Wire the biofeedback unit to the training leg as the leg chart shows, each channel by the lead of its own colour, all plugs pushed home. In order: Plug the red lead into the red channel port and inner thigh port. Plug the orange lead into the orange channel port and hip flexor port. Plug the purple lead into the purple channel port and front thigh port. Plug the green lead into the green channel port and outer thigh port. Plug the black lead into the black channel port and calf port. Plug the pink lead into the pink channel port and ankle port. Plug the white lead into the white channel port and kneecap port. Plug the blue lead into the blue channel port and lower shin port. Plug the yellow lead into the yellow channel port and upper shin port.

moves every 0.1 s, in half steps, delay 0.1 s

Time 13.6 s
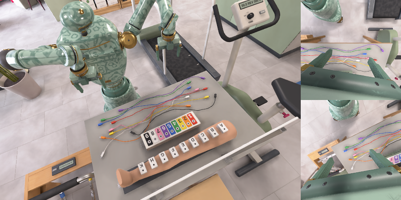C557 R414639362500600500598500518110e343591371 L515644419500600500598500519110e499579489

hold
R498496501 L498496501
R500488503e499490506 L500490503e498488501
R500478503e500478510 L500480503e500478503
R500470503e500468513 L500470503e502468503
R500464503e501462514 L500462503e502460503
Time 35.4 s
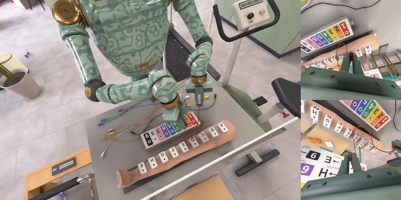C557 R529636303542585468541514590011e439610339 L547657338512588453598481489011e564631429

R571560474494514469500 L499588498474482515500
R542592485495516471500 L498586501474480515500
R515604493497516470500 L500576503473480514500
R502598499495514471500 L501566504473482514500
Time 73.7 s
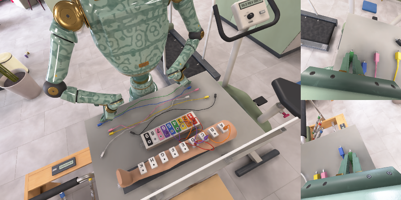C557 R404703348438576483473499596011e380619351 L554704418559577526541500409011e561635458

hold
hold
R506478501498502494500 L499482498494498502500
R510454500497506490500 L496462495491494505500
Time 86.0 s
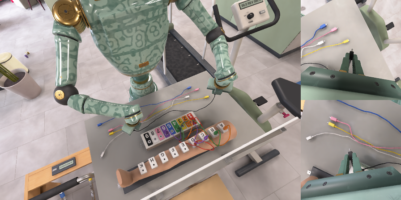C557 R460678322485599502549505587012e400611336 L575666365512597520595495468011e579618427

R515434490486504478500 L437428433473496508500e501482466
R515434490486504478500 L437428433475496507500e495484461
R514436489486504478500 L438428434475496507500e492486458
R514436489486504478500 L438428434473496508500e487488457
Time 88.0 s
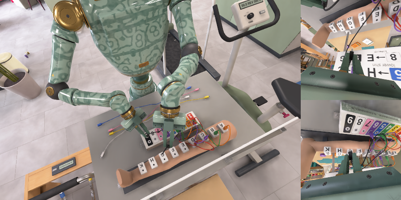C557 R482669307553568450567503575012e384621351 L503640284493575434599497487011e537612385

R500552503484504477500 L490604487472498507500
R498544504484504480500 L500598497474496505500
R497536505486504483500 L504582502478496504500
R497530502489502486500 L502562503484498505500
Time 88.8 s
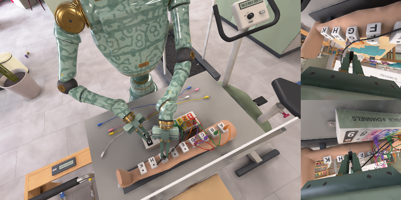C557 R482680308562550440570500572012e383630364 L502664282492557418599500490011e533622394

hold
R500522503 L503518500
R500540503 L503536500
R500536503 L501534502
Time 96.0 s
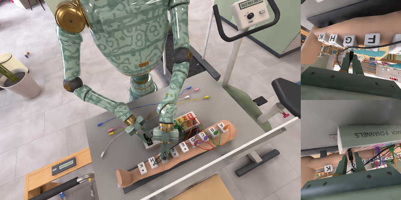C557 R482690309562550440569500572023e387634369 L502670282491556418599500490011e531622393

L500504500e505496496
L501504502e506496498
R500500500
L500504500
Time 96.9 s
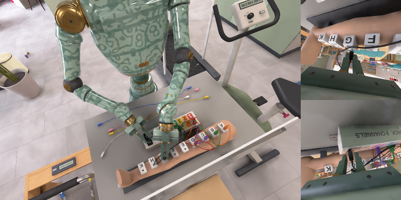C557 R482690309562550440569500572023e387634369 L502671282492556418599500490011e531622393

hold
L502520499
hold
hold
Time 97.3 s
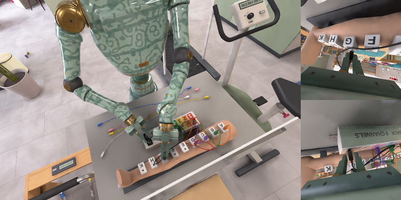C557 R482690309562550440569500572023e387634369 L502671282491556417599500490011e531622393

L502528499
L502536499
L502536499
hold
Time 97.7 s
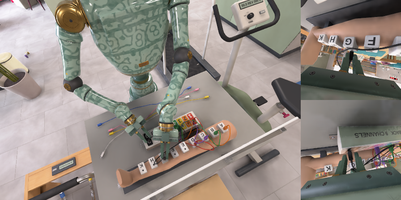C557 R482689309562550440569500572023e387634369 L502672282491555417599500490011e530622393

hold
hold
L500512500
L501500502
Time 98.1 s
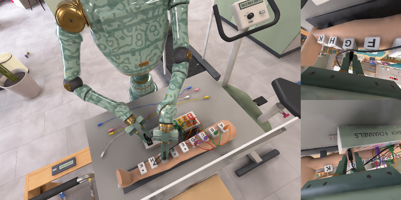C557 R482690309562550440569500572023e387634369 L502672282491555417599500490011e530622393

L501498502
hold
hold
hold
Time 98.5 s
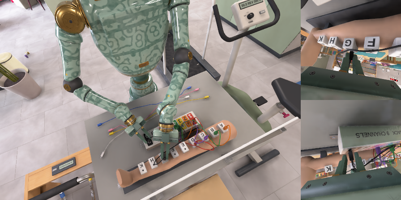C557 R482690308562550440569500572023e387634369 L502672282491557418599500490011e531622393

R498490501502496509500 L500498503500500500512
R499478506501492517500 L500496503
R498472504503488526500 L498480507503502498500
R498468507505486532500 L497464512508504494500
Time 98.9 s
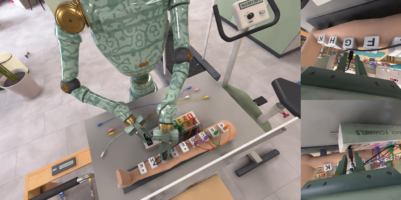C557 R482686309559558444565507575023e385629361 L502671283492558419599499489023e532622394

R493462511506484533500e492448432 L501448530517508486500
R490458516506484533500 L508444552524512481500
R481456518506484536500 L522460574527516479500e558502518
R472456522506484536500 L538484587530516479500
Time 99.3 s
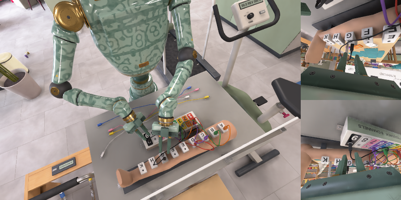C557 R480679311550571451555517582023e383619349 L503661291493568427598491482023e541623397

R462464522506484533500 L547502593531516478500
R453476524506484533500 L550512593530516479500
R447488524504484535500 L550518593528516478500
R445496523506484536500 L551520594530516477500
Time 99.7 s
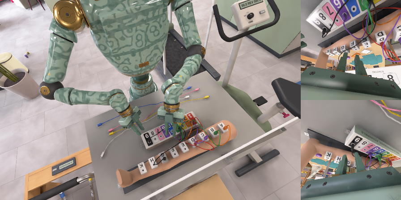C557 R469672316534585459537527589023e380612344 L514662313498584446592481466023e552625404

R443502522507484535500 L551520594531514478500
R442506520506484533500 L553520593530514479500
R444508519504484535500 L553520593528514478500
R443508522504484535500 L552518592530516477500
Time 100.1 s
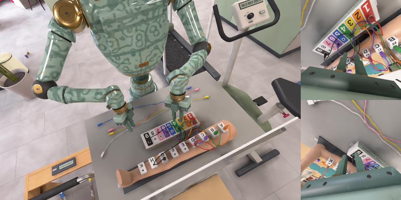C557 R457673321516593466519531593023e378608343 L525665333507593464584475452023e561625412

R445508520504486535500 L550520593531516478500
R442508520504486535500 L551520594531514478500
R442508520504484535500 L551520594530514479500
R443508522504484535500 L552518592528514478500
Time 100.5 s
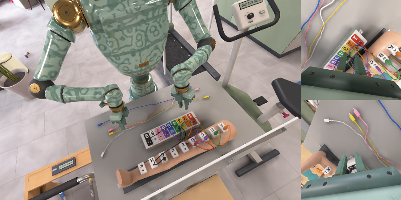C557 R446674324498595469503531595023e377606342 L534669350517597481575474439023e568625420

R445510520504486535500 L553518593530514477500
R446512519504486535500 L551520594531514478500
R448520518504486535500 L551520594531514478500
R451528518506486533500e515508496 L553518593530514477500
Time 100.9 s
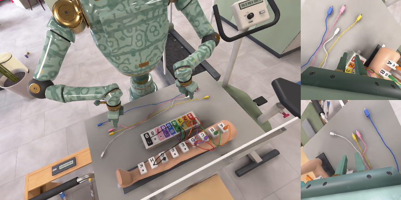C557 R435677328478593471484526595023e378607342 L545672369531595498564477426023e575622428

R460538517506484533500 L553520593528514478500
R469544512504484535500 L552524592530514479500e534472521
R479548509504486535500 L547540585531514478500e522480516
R488546504504486535500 L542556573528512478500
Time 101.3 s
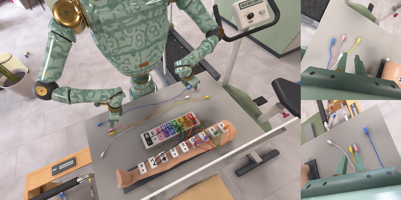C557 R426687332456585470466515593023e384611342 L557678391548586514550486415023e581618433

R494540502506484533500 L528570552528514478500
R497532502505484532500 L515574529528514478500
R498526501503488526500 L507564512524512481500
R501524502503490520500 L501548504517510486500
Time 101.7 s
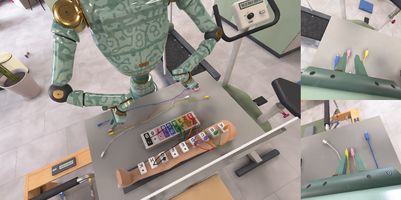C557 R425694332441574467455503589023e395618343 L561693398563574525540497409023e574625432

R501514502501494512500 L498526501509506493500
hold
hold
hold
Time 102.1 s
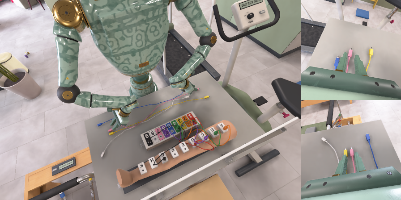C557 R425696332438571466452500588023e398620343 L561697399566570527538500407023e571627430

L500500500
hold
hold
R500498503
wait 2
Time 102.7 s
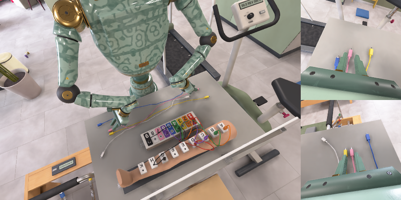C557 R425696332438571466452500588023e398620343 L561697399566570527538499407023e571627431

hold
R496516498500506500493 L515512506
R490530497500510500500 L529526511
R489528496500508500500 L526530510501500502500
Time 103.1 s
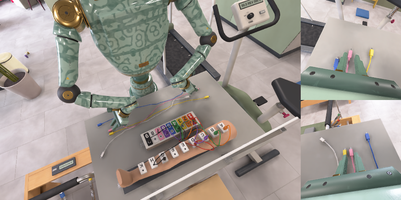C557 R424700332436571469456500590016e399621344 L565700400566570527538500408023e572626431

R486518496 L513526507
R482510494 L505516503
R481506492
R485504494
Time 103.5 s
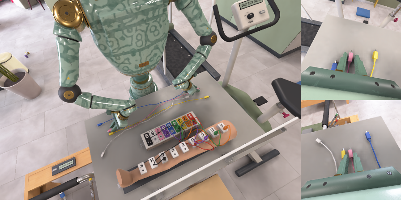C557 R422702330436571469457500590016e398621345 L566703401565571527538500408023e571626432

hold
R492504499501500502484 L499498498500500500477
hold
hold
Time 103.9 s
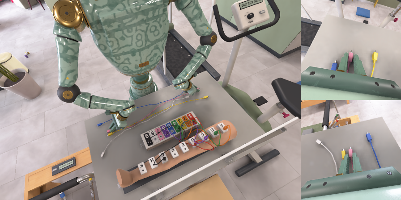C557 R421702330436570469456500590004e397621345 L566703401565571527538500407011e572626432

hold
R497502500
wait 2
R505490503502500499519
R513478507
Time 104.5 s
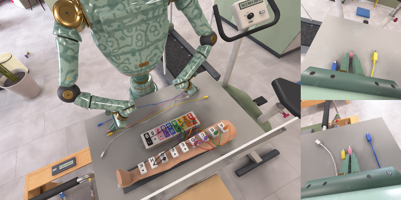C557 R421701331436571470457499590023e397621345 L566703400565571527538500407011e572626432

R520470510
R521472511
R513482507
hold
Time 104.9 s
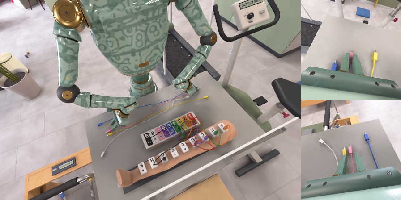C557 R425696332436571470456499590023e398620344 L566703400565571527538500407011e572626432

hold
hold
R487516493498502501493
R473530485
R472530487
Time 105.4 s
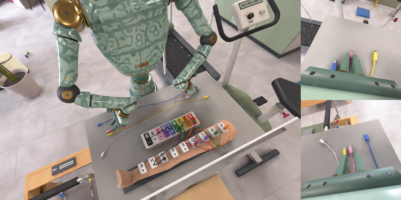C557 R422699331435570470457500590023e398620344 L566703401565571527538500407011e572626432

R479520493
R482510494
R475510491
R478510494503502500484
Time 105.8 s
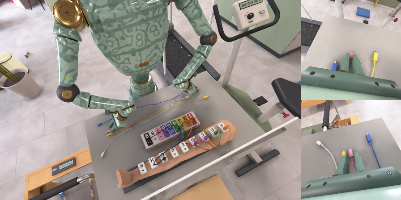C557 R420701329436570469457501590016e396620345 L566703401565571527538500408011e572626432

hold
hold
hold
hold
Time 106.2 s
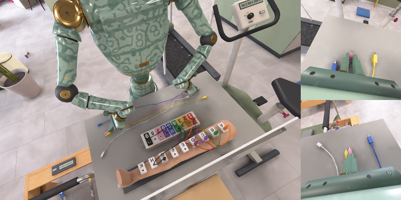C557 R419701328436570469457501590000e395620344 L566703401565571527538500407011e572626432

hold
R497498505503502500523
R505486509
R515476509
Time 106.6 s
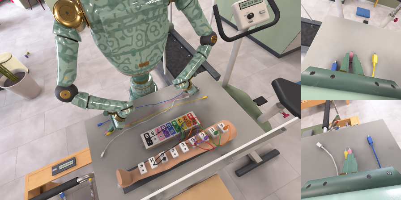C557 R418700329436570470458500591012e395620344 L566703400565571527538500407011e572626432

R520472510
R516482508
hold
hold
